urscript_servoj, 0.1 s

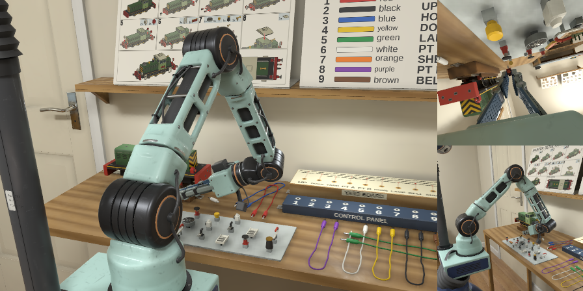R joints 4 44 -10 111 73 80 24, 471 157 871, 0 92 -40, -100 0 1, 11. Torso joints 273. Base. Camera -542 -390 1376, 88 37 -31, 37 -93 -5
servoj([0.0727, 0.7725, -0.1824, 1.9410, 1.2728, 1.3962, 0.4166])
rq_move(235)
set_torso([0.273])
set_base([0.000, 0.000, 0.0000])

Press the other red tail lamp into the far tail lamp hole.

servoj([0.0753, 0.7642, -0.2077, 1.8304, 1.2542, 1.4751, 0.5262])
rq_move(255)
